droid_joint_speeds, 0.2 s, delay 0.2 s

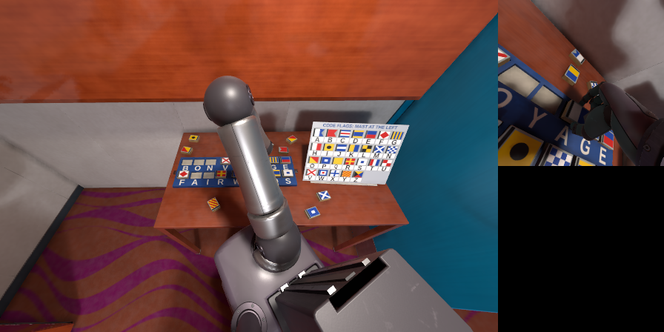R joints -2 41 -32 119 -32 -15 43, 473 -219 46, -6 -12 -99, 88 -48 1, 23, tips 15 20 124, 16 72 125, 6 45 62, -11 43 56, -22 42 51. Torso joints 612. Base. Camera 6 118 748, 52 -29 -81, -48 -88 0

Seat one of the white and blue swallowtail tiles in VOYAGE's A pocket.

[0.02, 0.02, 0.03, 0.00, 0.01, -0.03, 0.02, 0.91, 0.000, 0.000, 0.000, 0.000, 0.000, 0.000, 0.000, 0.000, 0.000, 0.000, 0.000, 0.000, 0.000, 0.000, 0.000, 0.000, 0.000, 0.000, 0.00]
